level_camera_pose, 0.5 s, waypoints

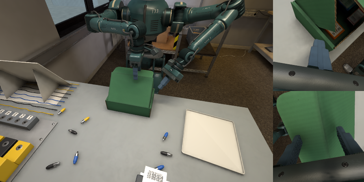R 5 378 550, 1 100 -1, -21 0 -98, 70. L 135 463 538, -58 75 -31, -43 4 90, 0. Base. Camera 581, 0 68 74, 100 0 0
R501594387501600499479500402070 L534616384442575469457504590000 B500500500

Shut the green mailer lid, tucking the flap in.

R501595387501600499479500402070 L526620381456590492485501599000
